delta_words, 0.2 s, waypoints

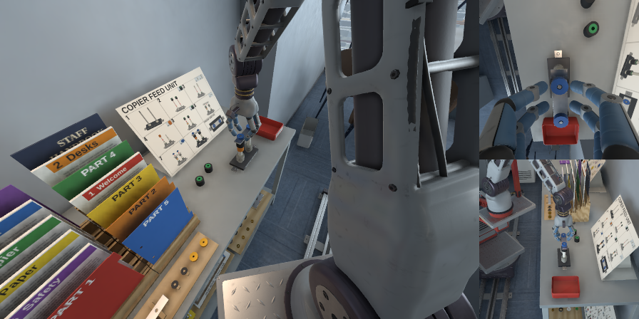R 14 421 527, -1 100 1, -85 -1 52, 34, tips 19 -25 146, 18 25 146, -18 24 146, -18 -25 146. Head -9 47. Camera 574, 0 73 68, 100 0 0

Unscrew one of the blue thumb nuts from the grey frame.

R right 5 near 6 cw 27 open 1t500500500i500500500m500500500r500500500 E499500
